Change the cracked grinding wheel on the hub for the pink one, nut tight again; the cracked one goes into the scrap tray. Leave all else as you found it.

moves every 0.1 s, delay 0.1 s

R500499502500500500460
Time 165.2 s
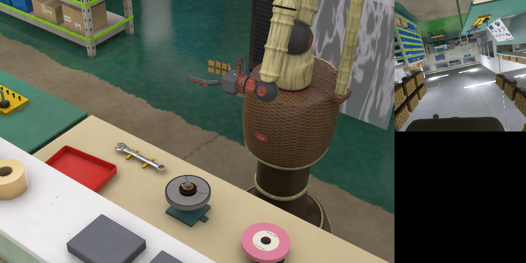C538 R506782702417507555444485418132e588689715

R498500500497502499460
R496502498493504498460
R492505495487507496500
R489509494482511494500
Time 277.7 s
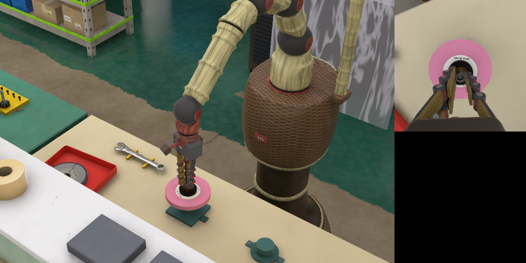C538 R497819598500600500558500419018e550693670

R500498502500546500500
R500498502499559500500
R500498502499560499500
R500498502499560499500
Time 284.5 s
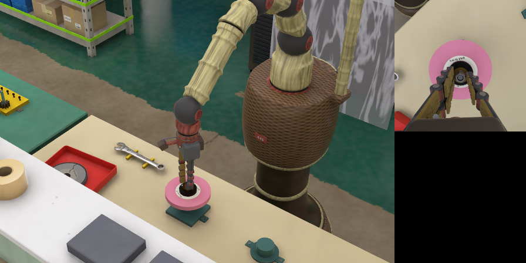C538 R497819598500600500535500406022e550692670

hold
hold
hold
hold
R500498502499523500500
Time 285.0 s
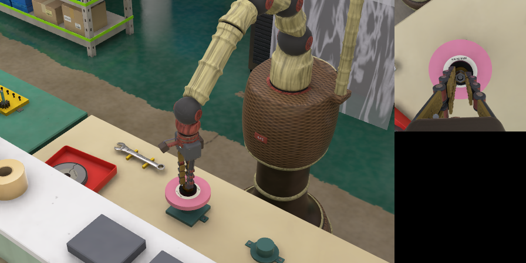C538 R497819598500600500543500410018e550692670

R500498502499547500500
R500498502499559499500
R500498502499559499500
R500498502499560499500
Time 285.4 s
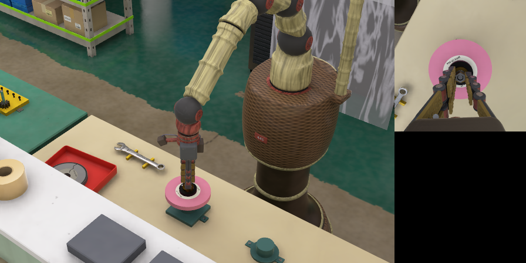C538 R497819598500600500493500400018e550692670

R500498502500560499500
R500498502500560499500
R500498502500560499500
R500498502499560499500
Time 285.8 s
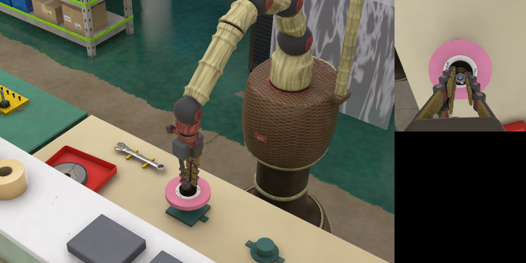C538 R497819598500600500421500438018e550692670

R500498502499560499500
R500498502500560499500
R500498502500560499500
R500498502500560499500
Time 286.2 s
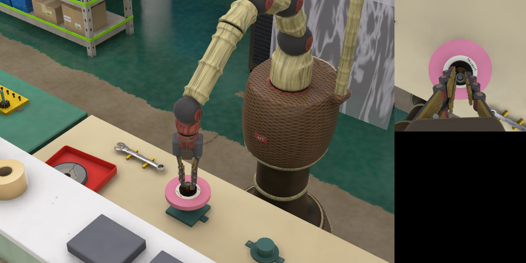C538 R497819598500600500401500517018e550692670

R501498502499560500500
R501498502499560500500
R501498502499560499500
R500498502499560499500
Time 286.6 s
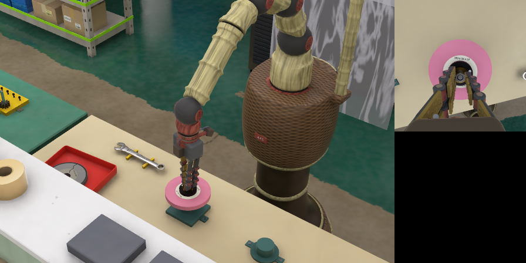C538 R497819598499600500447500585018e550692670

R500498502499560499500
R501498502499560499500
R501498502499560499500
R501498502499560499500
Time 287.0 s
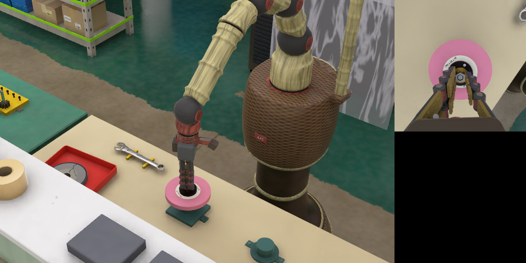C538 R497819598500600500527500596018e550692670

R501498502499560499500
R501498502499560499500
R501498502500558499510
R500498502500550499500
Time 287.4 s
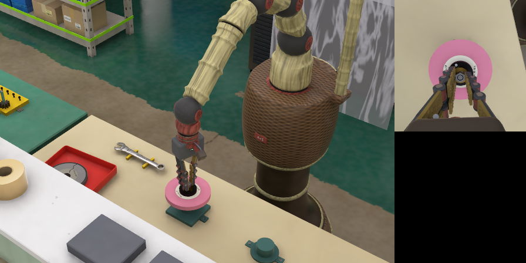C538 R497820598500600500590500544018e550692670

R500498502500539499500
R500498502499523500500
hold
hold
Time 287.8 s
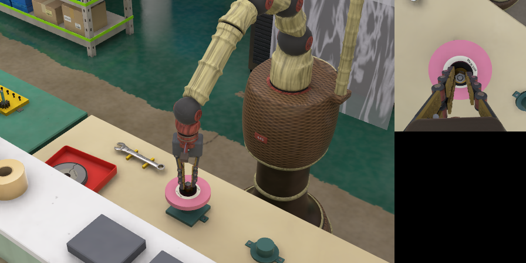C538 R497819598500600500599500490025e550692670

hold
hold
hold
R501498501500500500500
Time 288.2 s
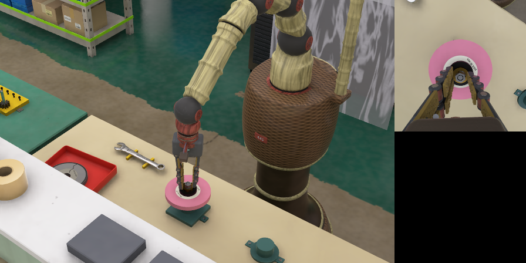C538 R497820598500600500599500489028e550692670

hold
hold
hold
R499498502500477500500
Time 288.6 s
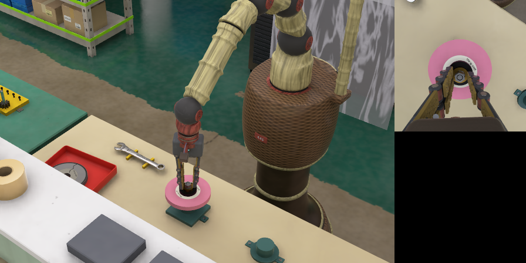C538 R497819598500600500599500489028e550692670

R499498502500454500500
R500498502500441500500
R501498501500440501500
R500498501500440501500
